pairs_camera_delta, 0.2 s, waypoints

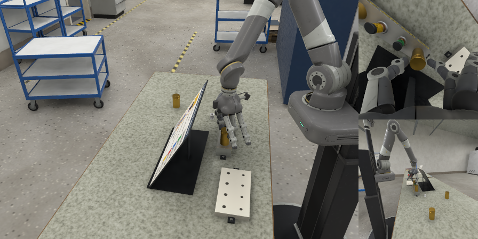R 195 44 1302, 2 84 54, 38 49 -78, 46, tips 0 -36 176, 30 122 160, 0 33 178, -30 121 160. Base. Camera 854, -2 -84 -54

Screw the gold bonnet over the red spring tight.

position x=+0 y=+0 z=+0 rotation rx=-0.2 ry=-7.2 rz=-4.6 grip=-1 thumb thumb_x=+0 thumb_y=+0 thumb_z=+0 index index_x=+0 index_y=+4 index_z=-3 middle middle_x=+0 middle_y=-1 middle_z=+0 ring ring_x=+0 ring_y=+3 ring_z=-2 | base forward=+0 left=+0 turn_left=+0.0
